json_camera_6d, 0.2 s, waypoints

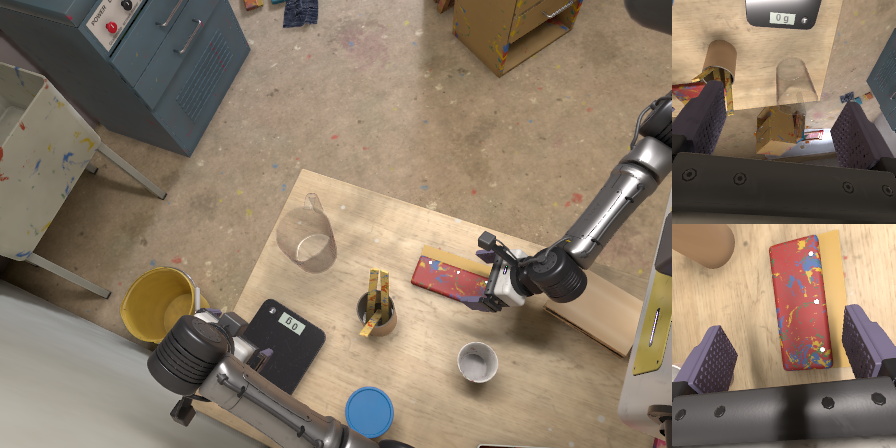R 282 110 1011, -53 14 84, 39 -83 39, 94. L -156 183 801, 15 12 98, -81 -55 20, 94. Camera 1128, -16 -36 -92
{"right": {"position": [0.282, 0.110, 1.011], "rotation": [-0.750, -0.534, -0.390, 0.394, -0.834, 0.386], "gripper": 0.094}, "left": {"position": [-0.156, 0.183, 0.801], "rotation": [-0.567, 0.824, -0.017, -0.810, -0.553, 0.196], "gripper": 0.094}}

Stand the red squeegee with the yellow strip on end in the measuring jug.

{"right": {"position": [0.307, 0.120, 1.016], "rotation": [-0.806, -0.490, -0.333, 0.395, -0.863, 0.314], "gripper": 0.094}, "left": {"position": [-0.156, 0.183, 0.801], "rotation": [-0.567, 0.824, -0.017, -0.810, -0.553, 0.196], "gripper": 0.094}}
